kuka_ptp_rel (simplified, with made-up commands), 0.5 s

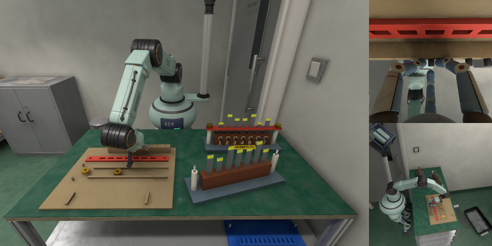R joints 12 57 70 -9 98 111, 409 -129 62, -78 0 -62, -32 -86 40, 22, tips 0 -19 146, 17 10 146, -17 10 147. Torso joints 313. Base. Camera 1039 66 493, -88 1 -47, 1 100 0

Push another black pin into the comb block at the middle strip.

PTP_REL {A1 -0.01, A2 -0.05, A3 0.08, A4 0.01, A5 -0.04, A6 0.02}
GRIP(0.0)
SET_thumb({thumb_x 0.0, thumb_y 5.4, thumb_z -2.9})
SET_index({index_x -6.8, index_y -4.0, index_z -3.7})
SET_middle({middle_x 5.9, middle_y -3.9, middle_z -3.2})
